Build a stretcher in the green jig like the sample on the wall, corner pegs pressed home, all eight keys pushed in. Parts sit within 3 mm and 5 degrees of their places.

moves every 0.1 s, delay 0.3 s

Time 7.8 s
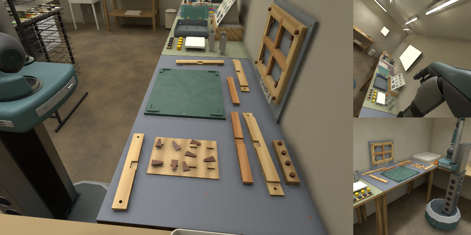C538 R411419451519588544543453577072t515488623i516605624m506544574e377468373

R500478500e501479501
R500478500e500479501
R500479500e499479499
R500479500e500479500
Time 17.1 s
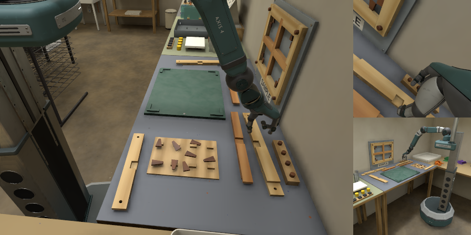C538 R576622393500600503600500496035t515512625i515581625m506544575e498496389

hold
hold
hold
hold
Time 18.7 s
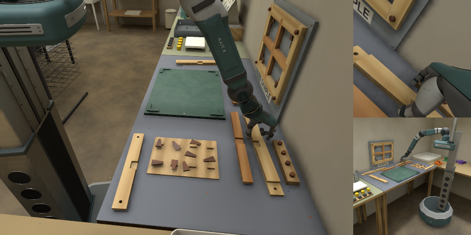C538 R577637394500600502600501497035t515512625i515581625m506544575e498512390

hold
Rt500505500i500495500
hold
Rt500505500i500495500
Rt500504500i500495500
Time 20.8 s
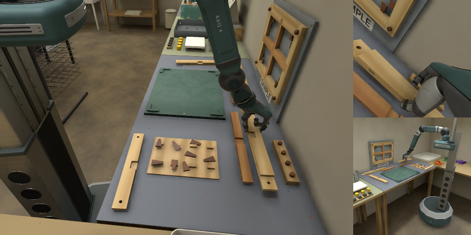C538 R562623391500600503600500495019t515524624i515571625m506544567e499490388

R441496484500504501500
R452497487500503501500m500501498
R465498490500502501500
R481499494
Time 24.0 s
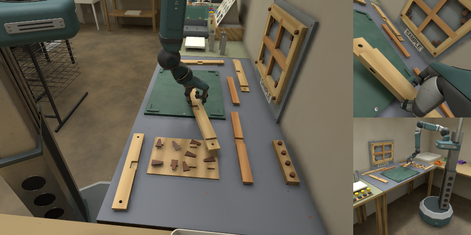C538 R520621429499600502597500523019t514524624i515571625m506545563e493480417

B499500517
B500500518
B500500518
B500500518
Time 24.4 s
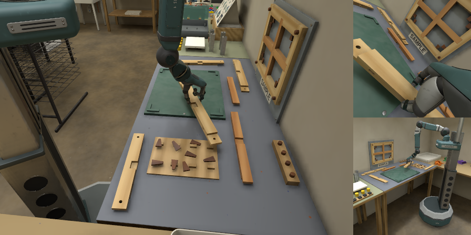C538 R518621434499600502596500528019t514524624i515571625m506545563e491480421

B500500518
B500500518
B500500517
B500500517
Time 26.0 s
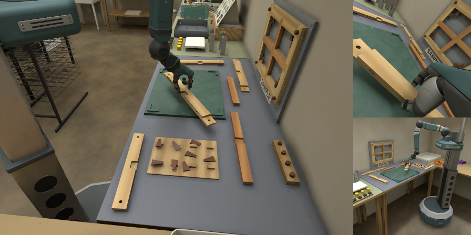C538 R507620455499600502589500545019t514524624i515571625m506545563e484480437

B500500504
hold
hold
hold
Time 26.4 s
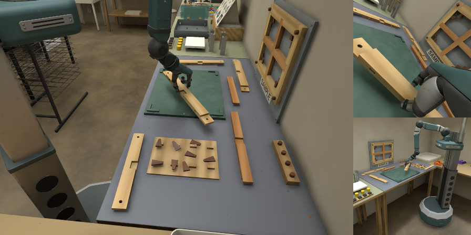C538 R506620456499600502589500546019t515524624i515571625m506545563e483480439

hold
hold
hold
hold
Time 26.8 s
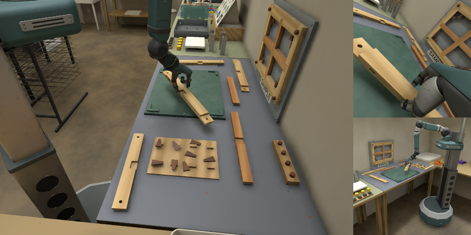C538 R506620457499600502589500546019t515524624i515571625m506545563e483480439

hold
hold
hold
hold
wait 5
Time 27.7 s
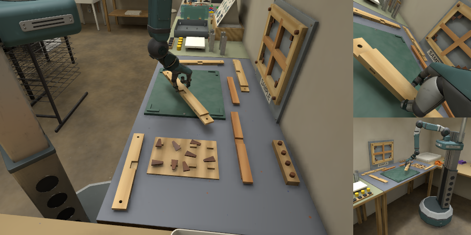C538 R506620457499600502589500546019t515524624i515571625m506545563e483480439

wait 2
R502492490500503500500
R505486478501507500500
R509488463502512501500
R511493452502516501500
R513495446503518501500
R513496444503519501500
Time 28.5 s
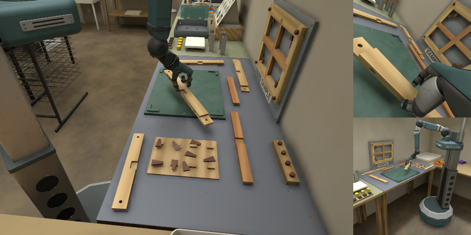C538 R507617453499600503591500542019t515524624i515571625m506545563e484477436

R512496445502518501500
R512496449502517500500
R510497459502514500500
R507498470501510500500
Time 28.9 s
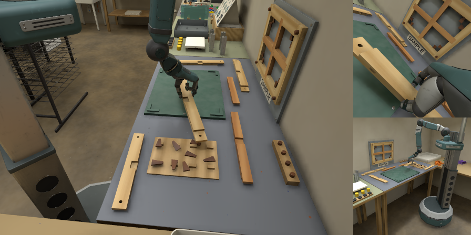C538 R512615429498600508599501514019t515524624i515571625m506545563e490474416

R503499484
R501499493
hold
hold
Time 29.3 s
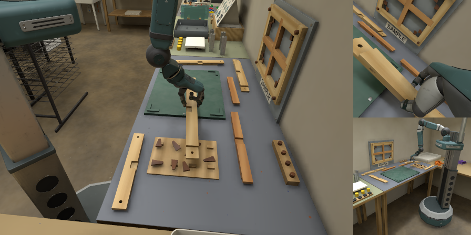C538 R515614414500599511600500496019t515524624i515571625m506545563e492474406

hold
hold
B500500501
B501500502
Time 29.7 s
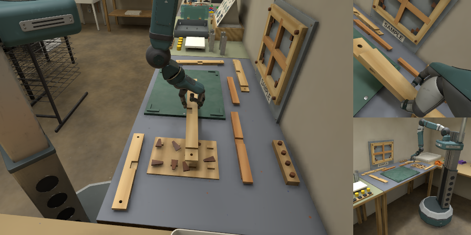C538 R515614413500599510600500496019t515524624i515571625m506545563e492474406

hold
hold
hold
hold
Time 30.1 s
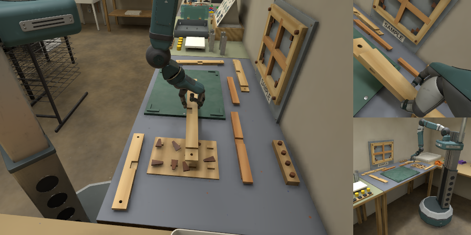C538 R515614414500599510600500496019t515524624i515571625m506545563e492474406

hold
hold
hold
hold
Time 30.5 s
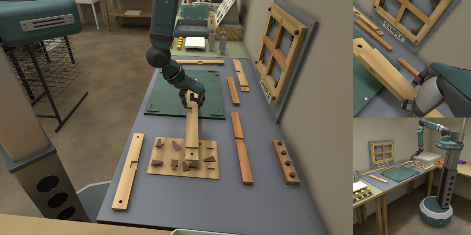C538 R515614414500599510600500496019t515524624i515571625m506545563e492474406

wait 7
Rt504545479
hold
hold
hold
R500486500
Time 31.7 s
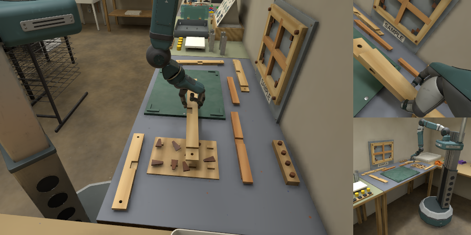C538 R515614414500599510600500496019t514524624i515571625m506545563e492474406

R500474500
R500470500
R499473500
R500484500
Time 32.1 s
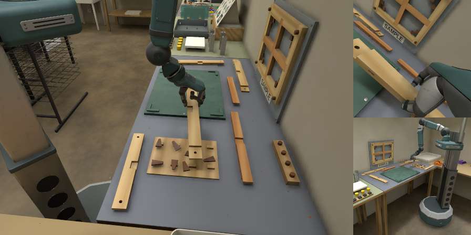C538 R515608414500599510600500496019t513524624i515572625m506545563e490468406

hold
Rt508545479i509451473
R500499499
hold
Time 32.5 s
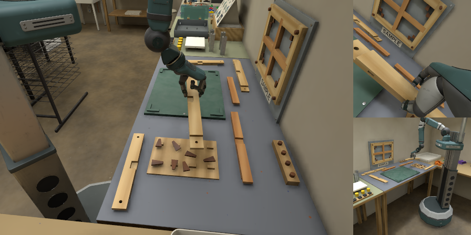C538 R515601414500599510600500496019t513524624i515572625m506545563e487461406

B500500495
B500500485
B500500473
B500500463
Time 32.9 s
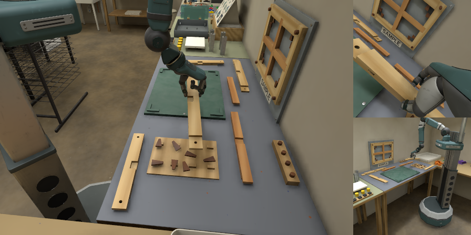C538 R515601414500599510600500496019t514524624i515571625m506545563e487461406

R500500499 B500500454
R500500499 B500500445
B500500437
B500500430
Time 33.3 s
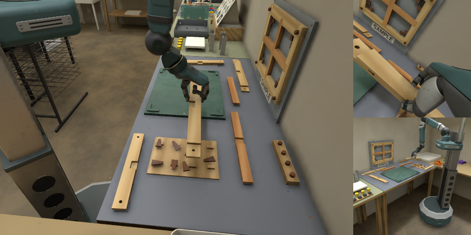C538 R517601402501599510599500486019t514524624i515571625m506545563e489461397

B500500425
R500499499 B500500422
B500500420
B500500420
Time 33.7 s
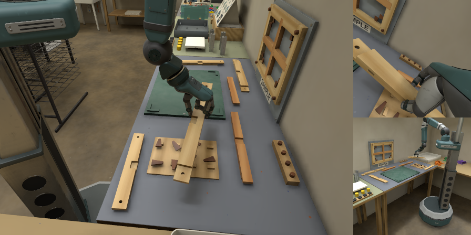C538 R517601377503599510594500466019t514524624i515571625m506545563e489461378

R500500499500500500500 B500500420
B500500422
B500500426
B500500431
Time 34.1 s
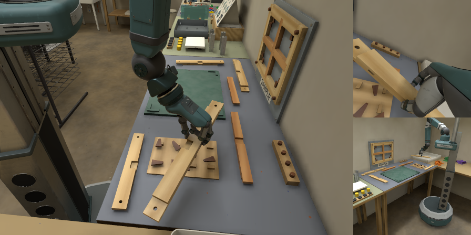C538 R512601349505599509583500445019t514524624i515571625m506545563e484461357

B500500438
B500500446
B500500455
B500500464
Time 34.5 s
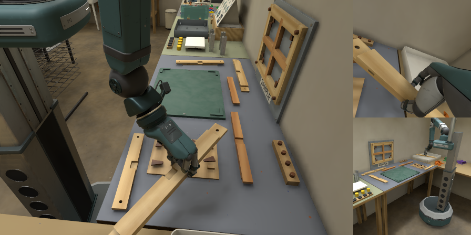C538 R501601327507599508570500429019t514524624i515571625m506545563e475461340

R500499501 B500500474
Rt508545479 B501500485
B499500497
R500500500 B490500507
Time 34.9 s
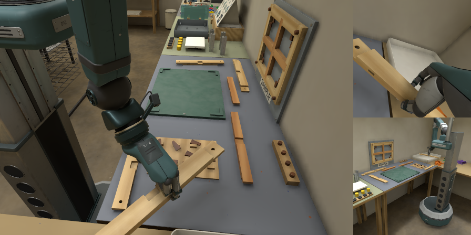C538 R494601316508599507562500421019t514524624i515571625m506545563e470461332

B477500517
B464499527
R497498501 B453499537
B444498542
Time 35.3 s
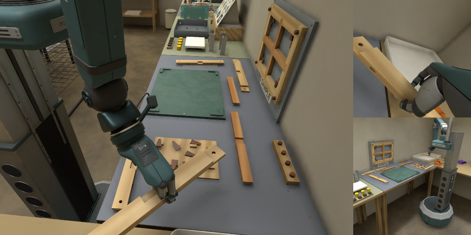C538 R491602317507599507563501422019t517524624i515571625m506545563e466461333

B439498545
B436497546
B436497545
B440498543
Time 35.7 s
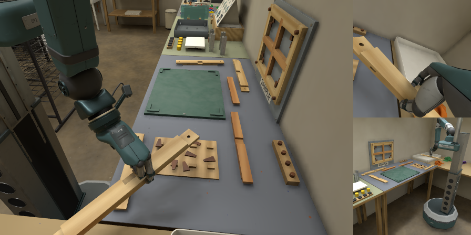C538 R476601331507599508571500430019t517524624i515571625m506545563e450461344

B447498537
B457499531
B468499523
B481499514
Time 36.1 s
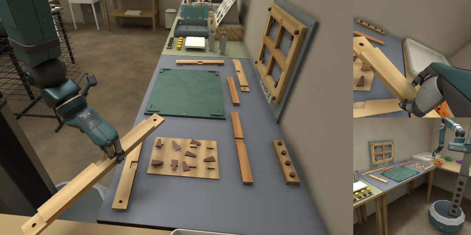C538 R456601343506599509580500440019t517524624i515571625m506545563e429461352

R501500499 B494500506
B502500505
B506500514
Rt504545479 B508500525
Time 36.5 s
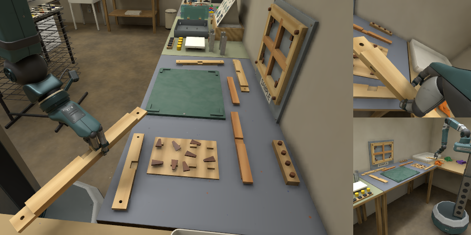C538 R449601347506599509583500444019t517524624i515571625m506545563e422461355

R499499501 B511500535
B513500543
B516500551
B518501558
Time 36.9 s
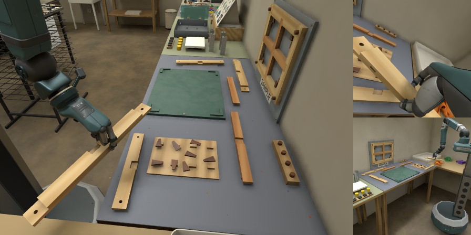C538 R455601355505599509586500449019t517524624i515571625m506545563e427461361

R500500500 B520501565
R500500501 B521501570
B523501574
B524501579
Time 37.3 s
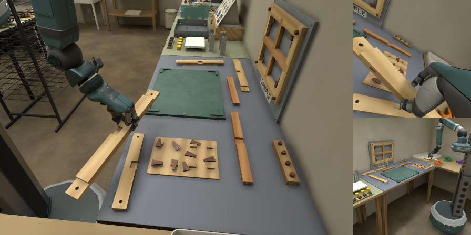C538 R465601373504599510592500462019t516524624i515571625m506545563e434461373

B525502582
B526502585
B526502584
B526502583
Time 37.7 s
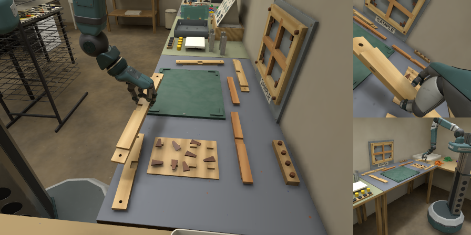C538 R475601409501599511599500486019t516524624i515571625m506545563e446461404

B525502582
B525502580
B524502576
B522502570
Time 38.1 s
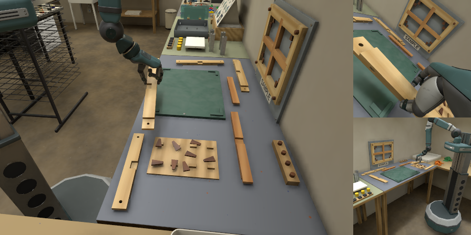C538 R476601445498599510599500511019t516524624i515571625m506545563e449461433

Rt503545479 B520501565
B518501558
B516501551
B514501543
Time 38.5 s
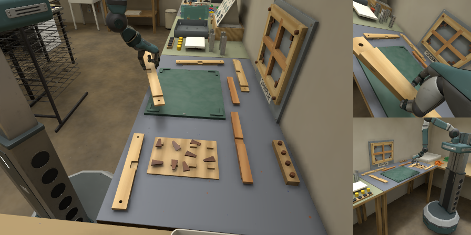C538 R469601476496599510595500532019t516524624i515571625m506545563e446461458

B511501535
R501499499 B508501526
B505500517
B503500507
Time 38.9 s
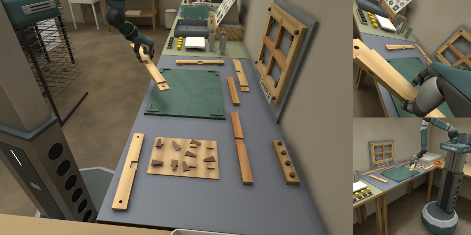C538 R462601494495599509590500544019t513524624i515571625m506545563e441461474

B505500496
R500500499 B513500483
B525500468
R502501501t507545479 B536499454
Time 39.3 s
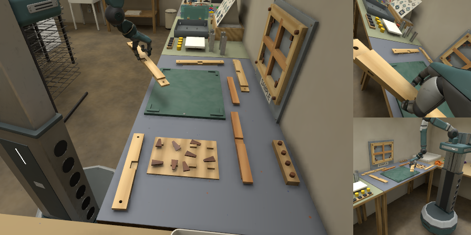C538 R460601498495599509588500547019t513524624i516571625m506545563e440461477

B545498441
B552497433
B557496428
B560496425
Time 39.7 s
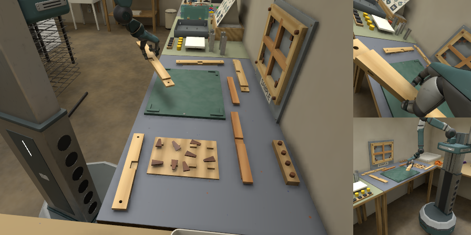C538 R475601500496599509594500535019t513524624i516571625m506545563e452461482

B560496425
B558496428
R500499498t508545479 B554496432
B547497442
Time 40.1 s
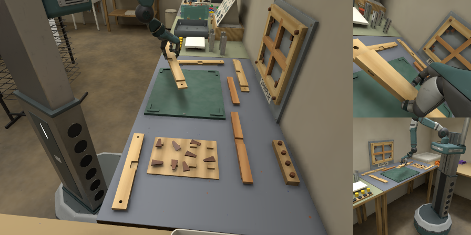C538 R500601499498599510599500514019t513524624i516571625m506545563e474461486

B538498453
B528499466
B517499479
R499499499
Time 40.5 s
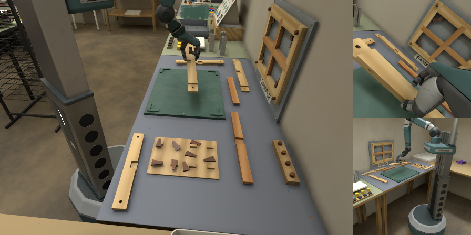C538 R520602494500599510600501496019t515524624i516571625m506545563e492461485

R498499500
hold
R500499500
hold
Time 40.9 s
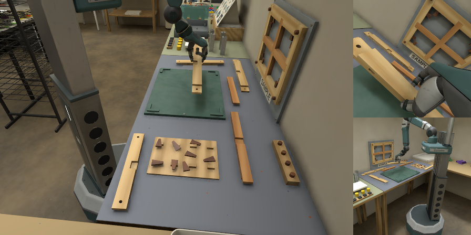C538 R524601492500599510600501493019t515524624i516571625m506545563e496461485

hold
hold
R513510498
R528521497499501500500
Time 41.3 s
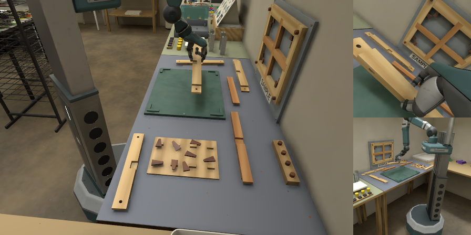C538 R524601492500599510600500493019t515524624i516571625m506545563e496461485

R540531495
R544534494499501500500
R537528494
R527520496
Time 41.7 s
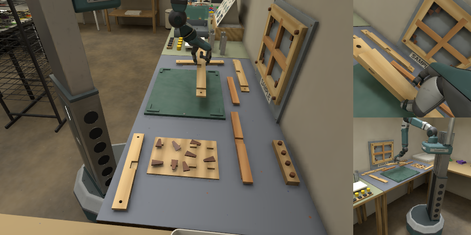C538 R532607491500600510600501492019t515524624i515571625m506545563e498465485

R514510497
R505503498
hold
hold
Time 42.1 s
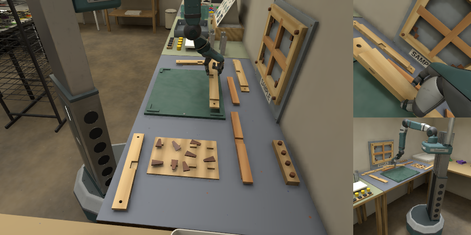C538 R546619489500600509600501491019t515524624i515571625m506545563e502478483

R499499499500500500500
hold
R500504500
R499511502501500499500
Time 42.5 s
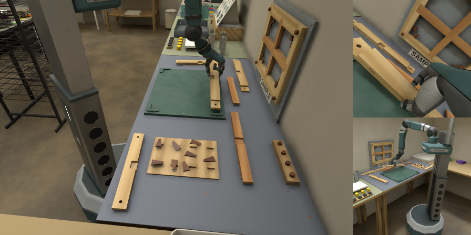C538 R546619489500600509600501491019t515524624i515571625m506545563e502480483

R498515503
R498514502
R499514501
R500514500
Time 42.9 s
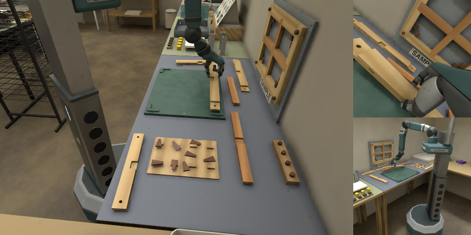C538 R546623490501600510600500491019t515524624i515571625m506545563e503484483

R500513500
R500511500
R500509500
R500508500
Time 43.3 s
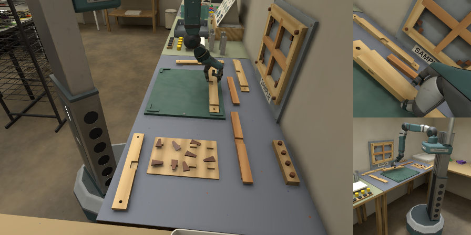C538 R546629490501600510600500491019t515524624i515571625m506545563e504489483

R500508500
R500506500
R501505500
R503503500
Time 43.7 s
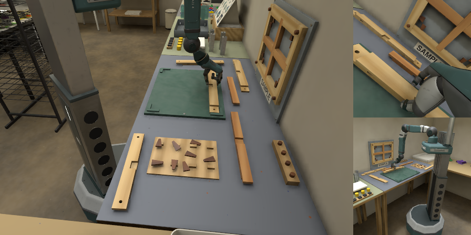C538 R546633490501600510600500491019t515524624i515571625m506545563e504493483

R504501500
R502501500
hold
R500501500
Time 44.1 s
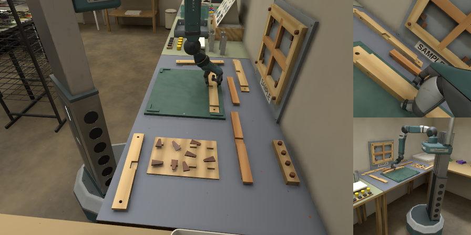C538 R547634490501600510600500491019t515524624i515571625m506545563e504495483

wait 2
Rt503525493i504473491
Rt500499500i500499500
Rt500498500i500502500
Rt500497499i499505500
Rt500489499i500511500m500499503
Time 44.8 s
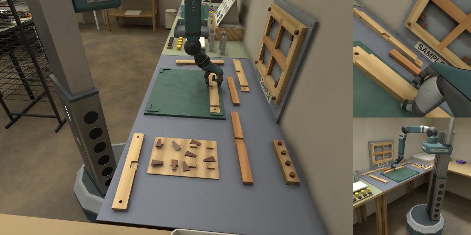C538 R547634490501600510600500491021t516522624i516571625m506545563e504495483

Rt500487500i500513500m500499507
Rt500492500i500506500m500499508
Rt500499500i499500500m500499507
Rt500502500m500500505
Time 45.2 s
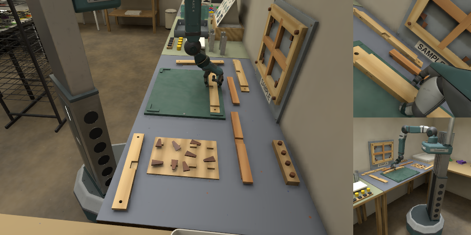C538 R547635490501600510600500491035t516513624i516582625m506544565e504496483

Ri500498500
Rm500500502
Rm500500501
hold
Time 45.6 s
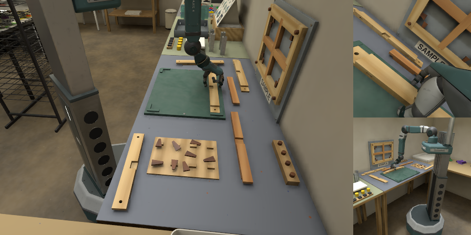C538 R547635490501600510600500491036t516512624i515582625m506543573e504496483

R500493500
R501480501
R511477509501500500500
R527487523503499500500
R540496535504499500500
